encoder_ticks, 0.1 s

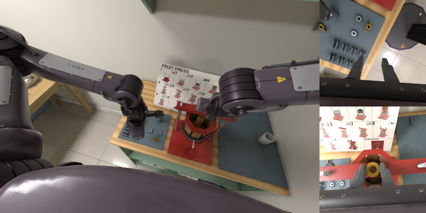R joints 125 32 -122 132 -68 -18 11, 456 -128 298, 54 -5 -84, -8 -100 0, 32. L joints 105 41 -119 130 -68 -3 100, 339 147 190, 0 0 -100, -97 -25 0, 40. Torso joints 829. Base. Head 11 54. Camera 129 15 729, 57 11 -82, 19 -98 0
3471,2408,664,3552,1275,1839,2172,32,3246,2515,692,3527,1272,2010,3187,40,829,0,0,2048,2176,2667

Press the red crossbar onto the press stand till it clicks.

3475,2409,666,3554,1272,1843,2173,46,3244,2514,691,3525,1273,2009,3186,40,829,0,0,2048,2176,2667
